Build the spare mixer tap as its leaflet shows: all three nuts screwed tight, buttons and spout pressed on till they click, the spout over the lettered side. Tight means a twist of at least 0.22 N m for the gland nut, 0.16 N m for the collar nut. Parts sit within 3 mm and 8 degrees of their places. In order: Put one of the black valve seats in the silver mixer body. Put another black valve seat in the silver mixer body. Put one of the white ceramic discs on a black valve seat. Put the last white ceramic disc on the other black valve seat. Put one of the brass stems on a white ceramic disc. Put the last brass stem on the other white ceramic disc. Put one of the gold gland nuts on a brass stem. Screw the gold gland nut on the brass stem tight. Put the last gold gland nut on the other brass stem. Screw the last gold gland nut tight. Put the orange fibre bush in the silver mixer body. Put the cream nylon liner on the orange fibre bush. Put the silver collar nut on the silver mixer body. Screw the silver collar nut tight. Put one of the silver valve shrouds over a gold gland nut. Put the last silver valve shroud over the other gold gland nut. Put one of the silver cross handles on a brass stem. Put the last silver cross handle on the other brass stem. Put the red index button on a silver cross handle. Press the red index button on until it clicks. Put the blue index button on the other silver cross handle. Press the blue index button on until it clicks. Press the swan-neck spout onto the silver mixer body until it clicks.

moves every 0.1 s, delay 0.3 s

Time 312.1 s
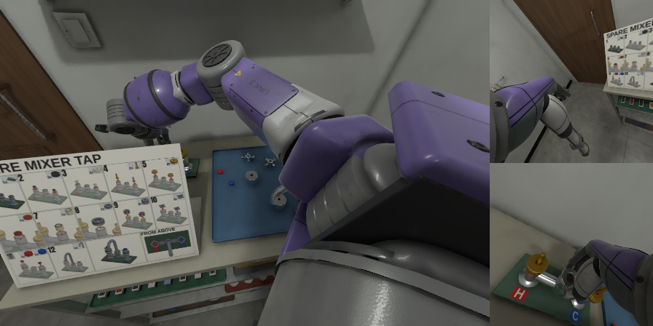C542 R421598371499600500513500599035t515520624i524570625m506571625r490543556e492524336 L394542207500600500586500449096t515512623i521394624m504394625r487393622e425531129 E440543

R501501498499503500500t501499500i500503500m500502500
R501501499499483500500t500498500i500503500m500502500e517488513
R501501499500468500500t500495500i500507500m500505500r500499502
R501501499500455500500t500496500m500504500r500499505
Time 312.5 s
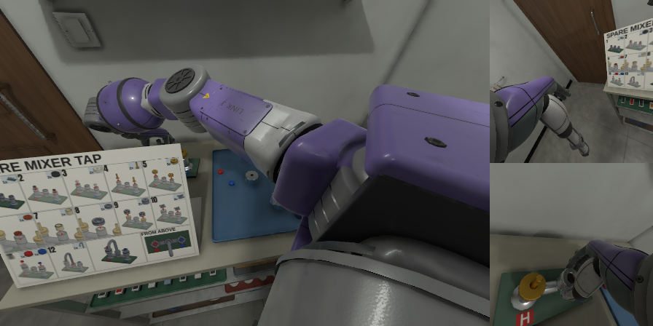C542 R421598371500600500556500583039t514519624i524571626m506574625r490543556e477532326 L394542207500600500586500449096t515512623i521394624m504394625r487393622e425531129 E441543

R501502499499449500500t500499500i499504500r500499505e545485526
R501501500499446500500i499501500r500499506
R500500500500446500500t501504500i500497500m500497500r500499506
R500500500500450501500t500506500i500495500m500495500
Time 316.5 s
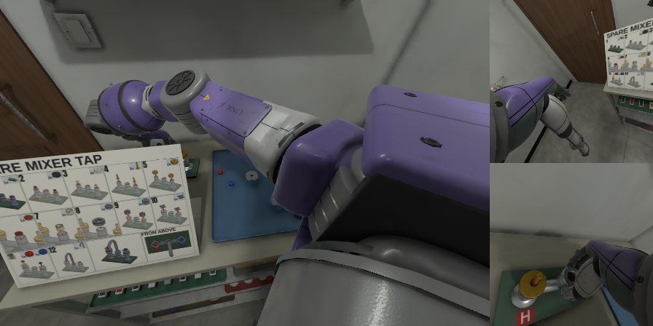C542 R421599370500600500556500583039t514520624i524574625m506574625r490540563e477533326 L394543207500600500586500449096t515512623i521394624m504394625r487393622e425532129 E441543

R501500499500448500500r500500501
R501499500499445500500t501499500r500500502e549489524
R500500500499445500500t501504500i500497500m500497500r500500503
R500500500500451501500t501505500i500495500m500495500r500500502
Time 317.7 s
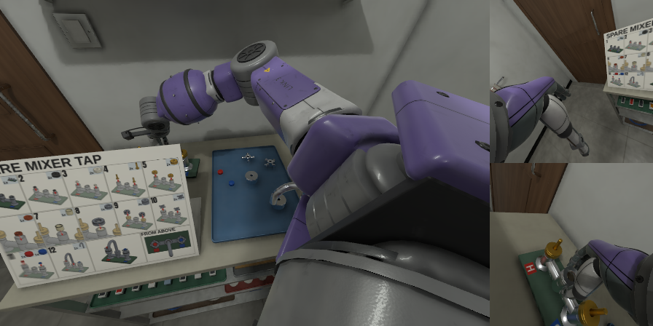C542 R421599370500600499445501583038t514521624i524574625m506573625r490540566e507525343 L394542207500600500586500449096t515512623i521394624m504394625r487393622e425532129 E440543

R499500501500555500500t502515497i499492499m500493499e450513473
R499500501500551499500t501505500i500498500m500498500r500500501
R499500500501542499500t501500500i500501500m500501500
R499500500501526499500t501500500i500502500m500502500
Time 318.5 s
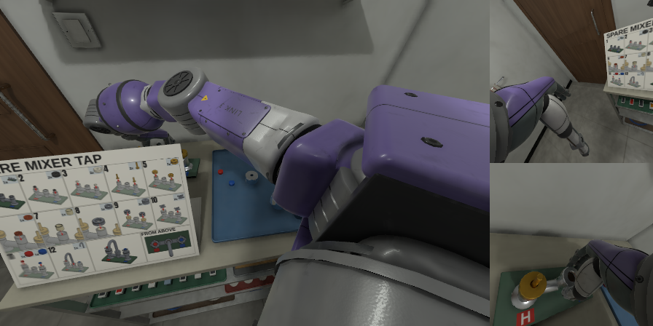C542 R421599370500600500559500581039t513519624i524574625m506574625r490540563e476532326 L394542207500600500586500449096t515512623i521394624m504394625r487393622e425532129 E441543

hold
R500500500500497500500t501499500r500500502
R500500500500493500500
R500500500500481500500
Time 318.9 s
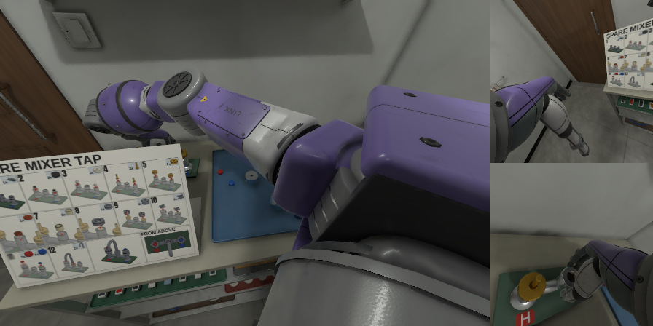C542 R421599370500600500559500581047t514516625i524578625m506578625r490540563e476533325 L394542207500600500586500449096t515512623i521394624m504394625r487393622e425532129 E440543

R500500500500468500500r500500501e531483523
R501499500500456500500
R501500500500448500500e547484527
R501500500499446500500
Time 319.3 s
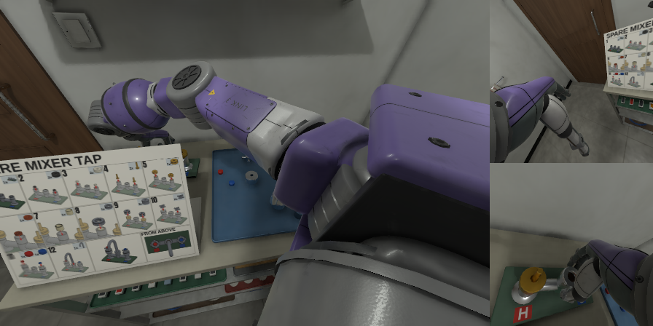C542 R421599370500600500543500590048t515516625i524578625m506578625r490540565e479531328 L394542207500600500586500449096t515512623i521394624m504394625r487393622e425532129 E441543

R501500500499445500500t500503500i500497500m500497500e545493519
R501500500499451501500t500505500i500495500m500495500
R500499501500460501500t500505500i500495500m500495500
R500501501500478501500t500505500i500495500m500495500
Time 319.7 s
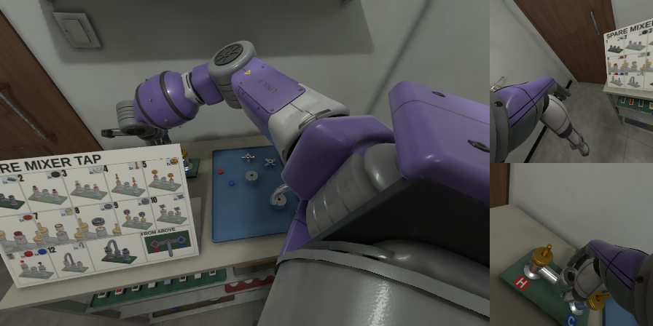C542 R421599370501600500472500596047t515516625i524578625m506578625r490540566e497525339 L394542207500600501586500449096t515512623i521394624m504394625r487393622e425532129 E441543

R499500501500497501500t500504500i499500500m500500499
R500500500499517500500t500504499i499498499m500498499
R500500500499532500500t501511498i499494499m500495499r500500498e478496493
R499500500500545500500t502518496i499490498m500491498r500500497
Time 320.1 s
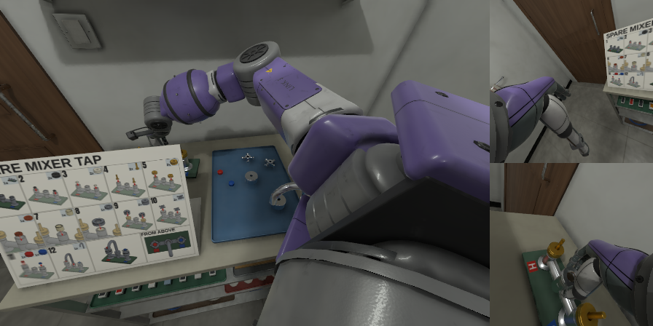C542 R421600370500600500433500574038t515520625i524573626m506573626r490540566e508525343 L394543207500600500586500449096t515512623i521394624m504394625r487393622e425532129 E440543

R499500500501552500500t503519495i499489498m500490497r500500497
R499500500501555499500t504521495i499489498m500490497r500500497e451508477
R499500501500555499500t503515497i499492499m500493498
R499500501500550500500t501505500i499498500m500498500r500500501
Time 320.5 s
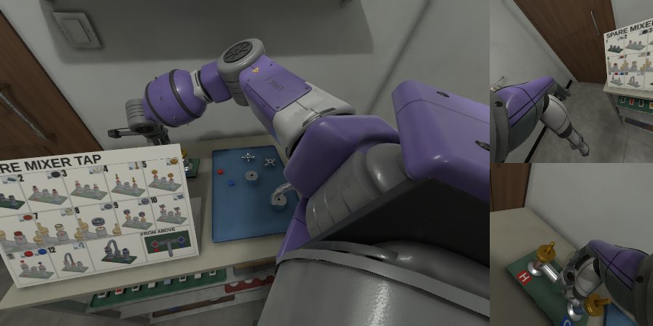C542 R421599370500600499475500597035t513522624i524572625m506572625r490540563e501524341 L394542207500600500586500449096t515512623i521394624m504394625r487393622e425532129 E440543

R499500500501542500500t501500500i500501500m500501500
Rt501499500i500502500m500502500
R500500499500502499500t501499500i500503500m500502500
R501500500500483500500t501498500i500503500m500502500e515488513
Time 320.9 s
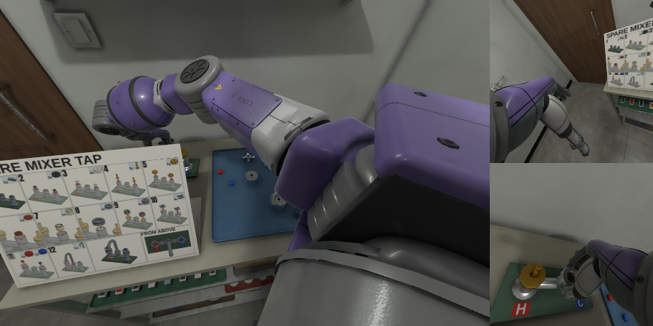C542 R421599370499600499546501589037t512520625i524572625m507572625r490540562e482529331 L394542207500600500586500449096t515512623i521394624m504394625r487393622e425532129 E441543

R501500501500468500500t501496500i500504500m500504500r500500501
R501500501500456500500r500500502
R500500500500449500500r500500502e546484526
R500500500499445500500t501499500
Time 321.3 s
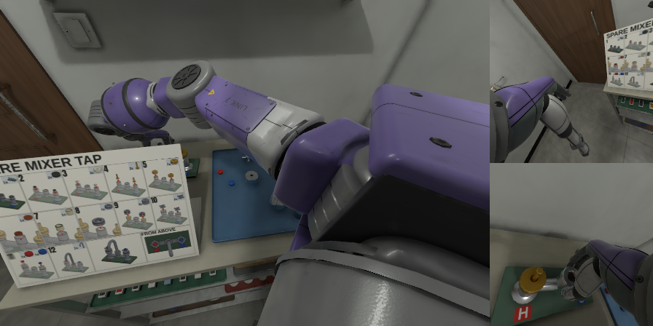C542 R421599370500600500543500590042t513519625i524576626m507575625r490540563e479531328 L394542207500600500586500449096t515512623i521394624m504394625r487393622e425532129 E441543

R501500499499445500500t501504500i500497500m500497500r500500501
R501500500500450501500t501506500i500495500m500495500e539498515
R500499501500461501500i500495500m500495500
R500499501500478501500t500505500i500494500m500495500
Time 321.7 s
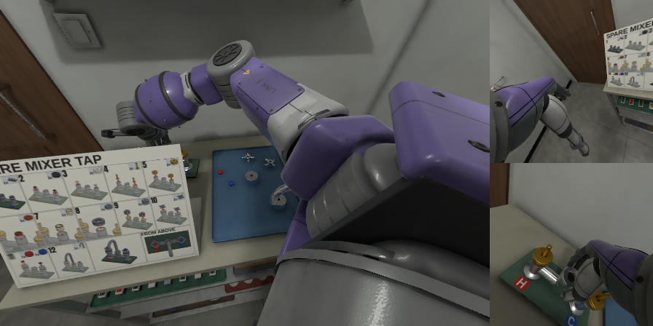C542 R421600370501600500471500596047t514516624i524578626m507578625r490540565e496525339 L394542207500600501586500449096t515512623i521394624m504394625r487393622e425532129 E440543

R499499500499498501500t500500499i500499500m500499500
R499500500499517500500t500508498i499497499m500496498r500500499
R499500500500532500500t501516496i499493498m500493497r500500497
R500500500500545500500t502520496i499490498m499490497e467498488
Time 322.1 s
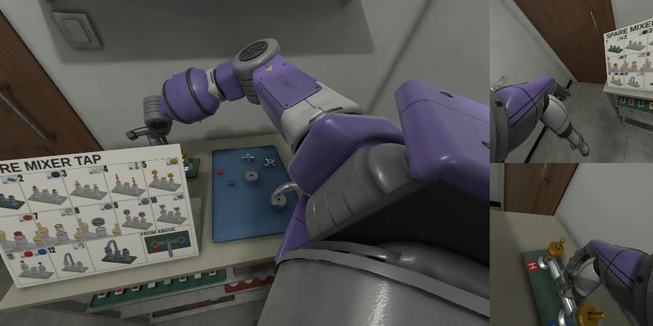C542 R421599370500600501433500574038t515520625i524573626m506573626r490540566e508524343 L394542207500600500586500449096t515512623i521394624m504394625r487393622e425532129 E440543

R500499501500553500500r500500497
R499499501501556500500r500500497
R499499501501555499500t502515497i498493499m500493498r500500498
R500499501501550499500t501505499i500498500m500498500r500500501
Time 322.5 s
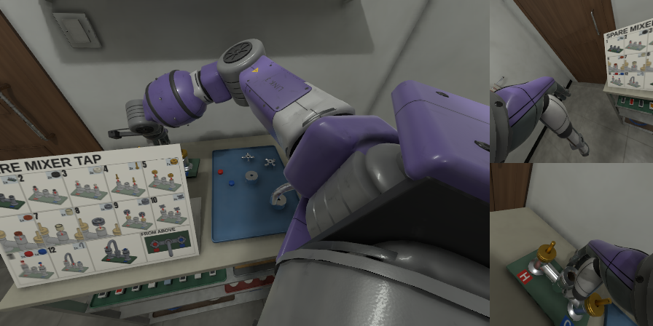C542 R421600370500600499475501597035t514522624i525572625m506572625r490540563e501524340 L394542207500600500586500449096t515512623i521394624m504394625r487393622e425532129 E440543

R500500500501540499500t501500500i500501500m500501500r500500502
R500500499500523500500t501499500i500502500m500502500
R500500499500503500500t501499500i500503500m500502500e495498496
R501500501500483500500t500498500i500502500m500502500
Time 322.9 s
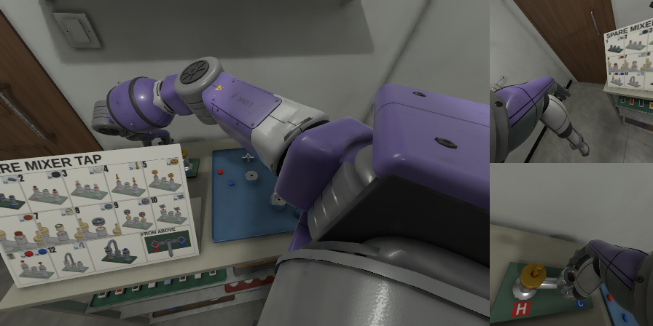C542 R421599370500600500545500589037t514521624i525572626m506572625r490540562e482530331 L394542207500600500586500449096t515512623i521394624m504394625r487393622e425532129 E440543

R501500501501468500500t500497500i500504500m500504500
R501500500500456500500t500497500i500503500m500503500
R501500500500448500500e546484527
R500499500499445500500r500500501
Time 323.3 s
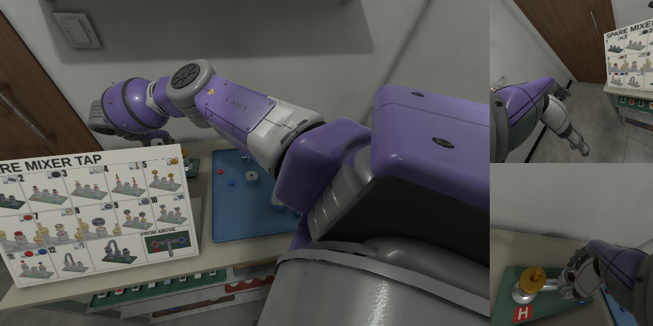C542 R421599370500600500543500590042t514519624i525576626m506576625r490540563e479530328 L394542207500600500586500449096t515512623i521394624m504394625r487393622e425532129 E440543

R500500499499446500500t501503500i499497500m501497500r500500503
R500499500500450501500t501505500i499494500m501495500r500500503e540499515
R501500501500460501500m500495500
R500499501500479501500t500504500i500494500m500495500
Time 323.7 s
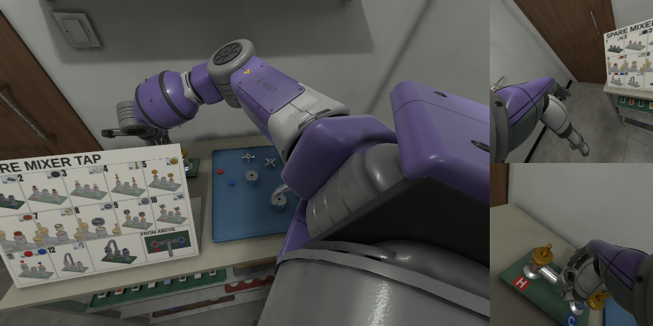C542 R421599370501600500472500596046t514517624i525578626m506578625r490540563e496524339 L394542207500600500586500449096t515512623i521394624m504394625r487393622e425532129 E440543

R500500500499498501500t500502500i500498500m500498500e504506502
R499500500499517500500t500511498i499495499m500496499r500500498e493505498
R500500500500532500500t501518496i499491498m500492497r500500497
R499500500500545500500t502520495i499490497m500491496r500500497
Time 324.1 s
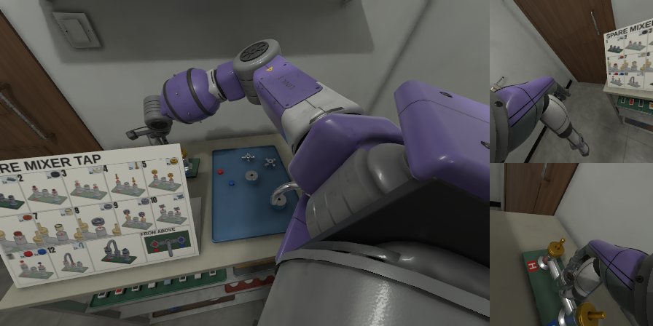C542 R421599370500600500434500575038t515520625i524573626m506573626r490540566e508525343 L394542207500600500586500449096t515512623i521394624m504394625r487393622e425532129 E440543

R499500500500552500500t502521495i499489498m500489497r500500497
R499499500500555500500r500500497e451506478
R499499500501554499500t502516497i499492499m500492498r500500498
R499499501501550499500t501505499i499498499m500498499r500500501
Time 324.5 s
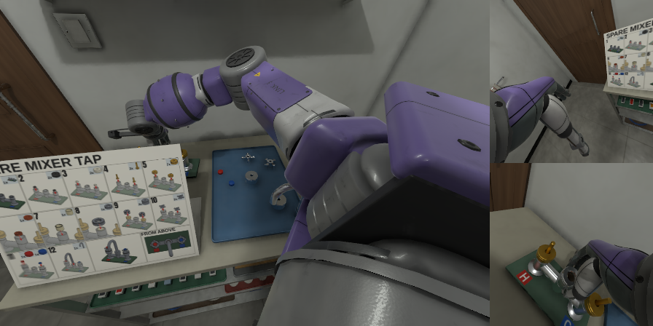C542 R421600370500600499485501599035t514522624i524571625m507572625r490540562e497527339 L394542207500600500586500449096t515512623i521394624m504394625r487393622e425532129 E440543

R500500500500542499500t501500500i500501500m500501500r500500502
Rt501499500i500502500m500501500
R500500499500502500500t501499500i500502500m500502500
R500499500501482500500t501498500i500502500m500502500
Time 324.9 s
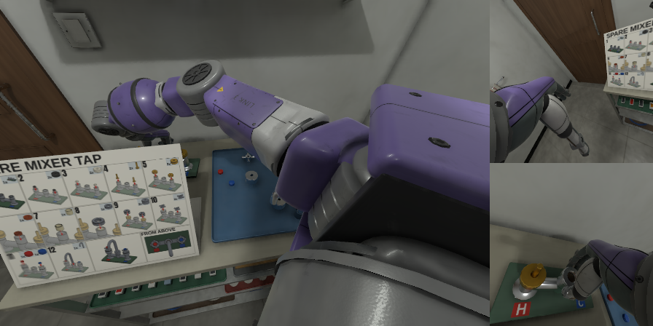C542 R421599370500600500546500589037t513520624i524572625m507573625r490540561e483531331 L394542207500600500586500449096t515512623i521394624m504394625r487393622e425532129 E440543

R500499501501468500500t500496500i500504500m500504500e530482522
R501500501500456500500m500503500r500500501
R501500500499448500500t500498500
R501501499499445500500r500500502e551492525
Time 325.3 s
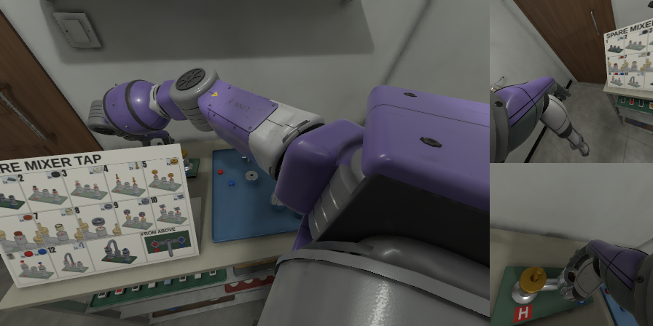C542 R421599370500600500543500590042t515519624i524575626m507576626r490540562e480532329 L394542207500600500586500449096t515512623i521394624m504394625r487393622e425532129 E440543

R501500500500446501500t501504500i499497500m499497500r500500503
R501500500500451501500t501506500i499494500m499494500e538499514
R500498501500460501500
R500499500499478500500t500504500i500494500m500495500
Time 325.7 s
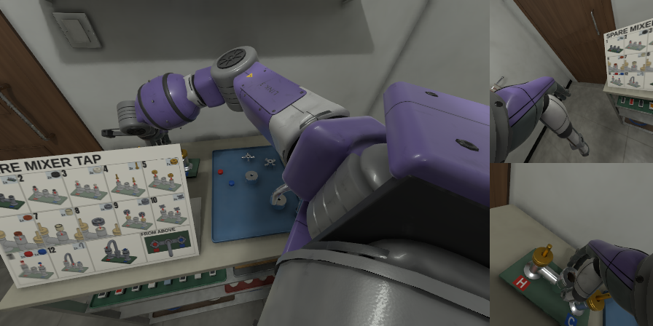C542 R421599370501600500472500596047t514516624i524577626m507578626r490540564e497526339 L394542207500600500586500449096t515512623i521394624m504394625r487393622e425531129 E440543

R500501500499497500500t499500500i500499500m500499500
R499501500500517500500t500507499i500495499m500496499r500500499
R500501500500532500500t501515497i499492498m500493498r500500497
R499500500500545500500t503521495i499489497m500490496e467498488
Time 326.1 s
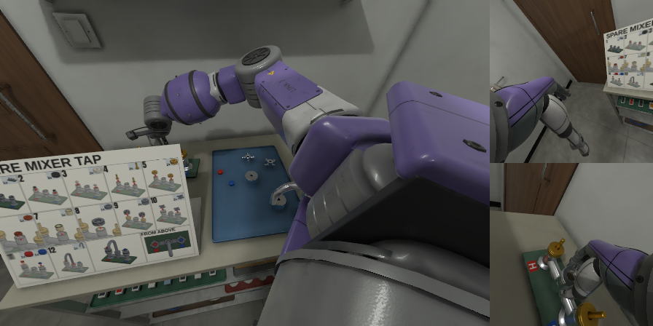C542 R421599370500600500433500574038t515520625i524573626m506573626r490540566e509527343 L394542207500600500586500449096t515512623i521394624m504394625r487393622e425532129 E440543

R499500500500553500500r500500497
R499500500501556500500t503520495i499488498m500490497r500500497
R499500500501555500500t503516497i499492499m500493498r500500498e451512473
R499500501501550500500t501505499i499497499m500498499r500500501
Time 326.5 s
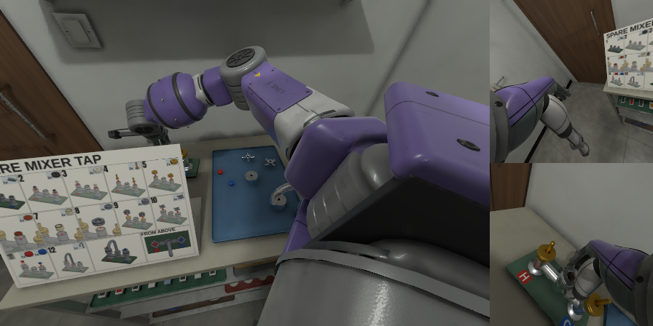C542 R421600370500600499476501597035t514522624i524572625m506572625r490541563e501527341 L394542207500600500586500449096t515512623i521394624m504394625r487393622e425532129 E440543

R499500500500541499500t501500500i500501500m500501500r500500502
R499500500500525499500t501499500i500502500m500502500
R500500500500510500500t501499500i500502500m500502500
Rt500498500i500503500m500502500
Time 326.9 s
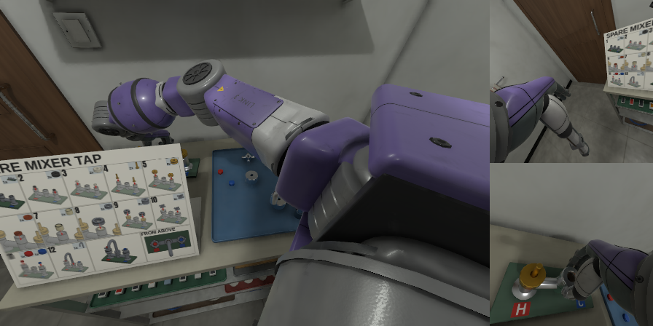C542 R421599370500600500546500589037t513520624i524572625m506572625r490540562e483531331 L394542207500600500586500449096t515512623i521394624m504394625r487393622e425532129 E440543

Rt500496500i500504500m500504500r500500501
Rr500500502
Rt501498500r500500502
R500500500500498500500r500500502
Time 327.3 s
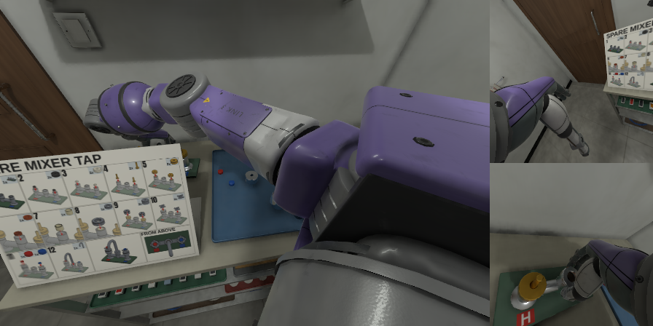C542 R421599370500600499559501581042t514518624i524575625m506575625r490541563e476534326 L394542207500600500586500449096t515512623i521394624m504394625r487393622e425532129 E440543

R500500499500496500500
R500500500500487500500
R500500501500474500500i499501500e525485519
R500499501500460500500
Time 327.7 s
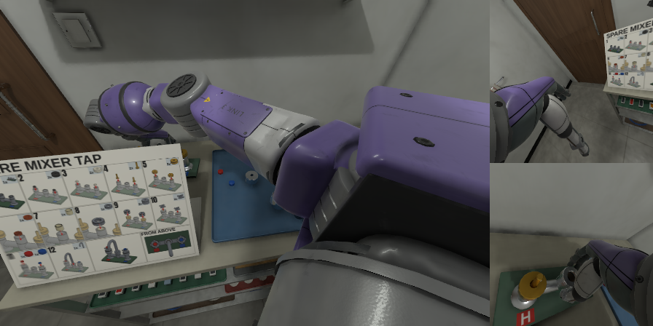C542 R421599370500600500558501582047t515516624i524577625m506578625r490540565e476534326 L394542207500600500586500449096t515512623i521394624m504394625r487393622e425532129 E441543

R501499500500450500500
R501501499500445500500e549488526
R501500500499444500500
R501500500499445501500
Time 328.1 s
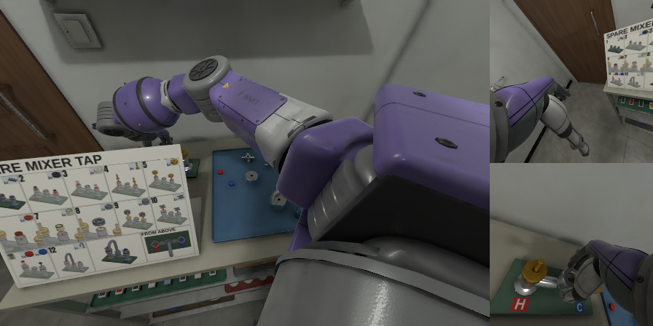C542 R421600370500600500519500598048t515516624i523578625m506578625r490540566e485529333 L394543207500600500586500449096t515512623i521394624m504394625r487393622e425532129 E440543

R500500500499448501500e538500512
R500500500500452501500t500503500i500497500m500497500
R500499501500457501500t500505500i500495500m500495500
R500499502500464501500t500505500m500495500
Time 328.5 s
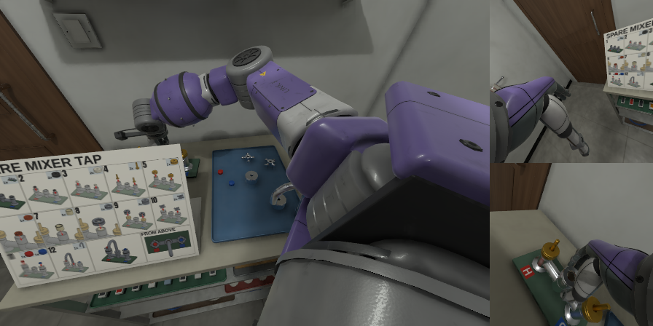C542 R421600370501600500437501578048t515516624i523578625m506578625r490540566e508527343 L394542207500600500586500449096t515512623i521394624m504394625r487393622e425532129 E441543

R499499502500479501500t500504500i500495500m500495500
R499500501499497501500t500504500i501500500m500501500
R500500500499516500500t500503500i500499500m500499500e498501500
R500500500500529500500t501511498i500495499m500495499r500500498
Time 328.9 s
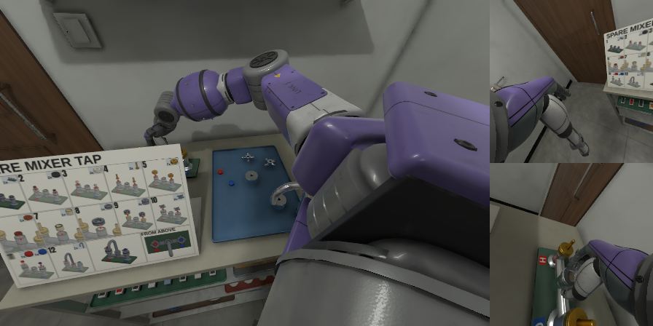C542 R421599370500600501408500539039t515520624i523574626m506573625r490540566e513529344 L394542207500600500586500449096t515512623i521394624m504394625r487393622e425532129 E440543

R500501500500542500500t502517496i499490498m500491497r500500497e487502497
R499500500500552500500t503519495i499490498m500490497r500500497
R499500500500559500500t503520495i498488498m500489497r500500497
R498500500501560500500t503518496i499490498m500490497
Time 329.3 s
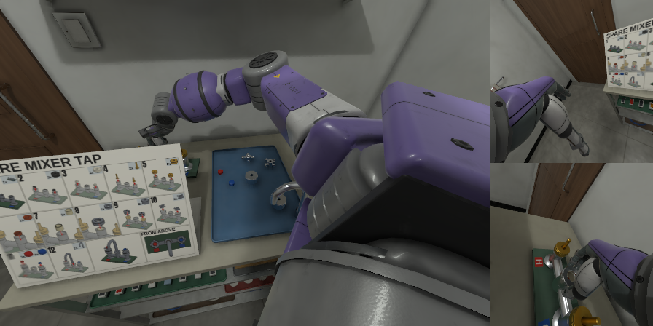C542 R422599370500600500421500562037t514522624i524573625m506573625r490541565e512529344 L394542207500600500586500449096t515512623i521394624m504394625r487393622e425532129 E441543

R499499500501556499500t501508498i500496499m500496499r500500499
R499499500501547499500t500501500i500501500m500501500r500500502e454505478
R499500500501530499500t501500500i500502500m500502500
R499499500501510500500t501499500i500503500m500502500
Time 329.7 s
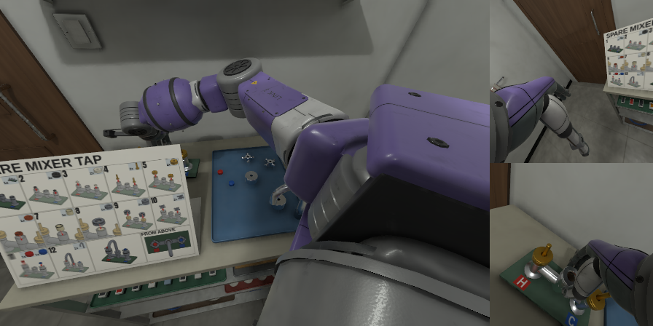C542 R421600370499600499491501600035t514522624i524572625m507572625r490541561e499531341 L394543207500600500586500449096t515512623i521394624m504394625r487393622e425532129 E440543

R500500500500488500500t501499500i500503500m500502500
R501500501500470500500t500497500i500504500m500504500
R501500501500456500500t500497500
R501500500500447500500t500497500m500502500e545495519
